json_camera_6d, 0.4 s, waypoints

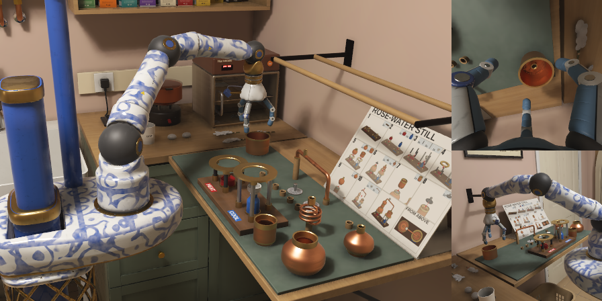R 95 -97 1744, 1 91 42, 40 -39 83, 104, tips 0 -60 147, 52 30 146, -52 30 147. Base. Camera 708, 3 -92 -38
{"arm": {"position": [0.095, -0.097, 1.744], "rotation": [-0.918, -0.158, 0.364, 0.397, -0.389, 0.831], "gripper": 0.104, "thumb": [0.000, -0.060, 0.147], "index": [0.052, 0.030, 0.146], "middle": [-0.052, 0.030, 0.147]}, "base": [0.000, 0.000, 0.000]}

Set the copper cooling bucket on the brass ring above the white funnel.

{"arm": {"position": [0.117, -0.080, 1.782], "rotation": [-0.920, -0.156, 0.360, 0.392, -0.404, 0.827], "gripper": 0.104, "thumb": [0.000, -0.060, 0.147], "index": [0.052, 0.030, 0.146], "middle": [-0.052, 0.030, 0.147]}, "base": [0.000, 0.000, 0.000]}
